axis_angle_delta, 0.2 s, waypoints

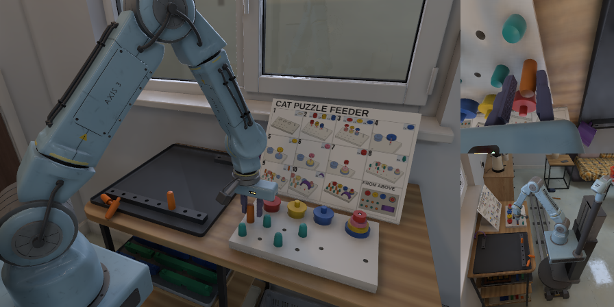R 428 -231 62, 1 -1 -100, 1 100 -1, 30. Base. Camera -156 -474 532, 81 39 -44, 42 -91 -3

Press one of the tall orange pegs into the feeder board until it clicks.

position: 0.0 0.1 1.2; rotation: -0.84 0.23 0.49 0.1
base: 0.0 0.0 0.0
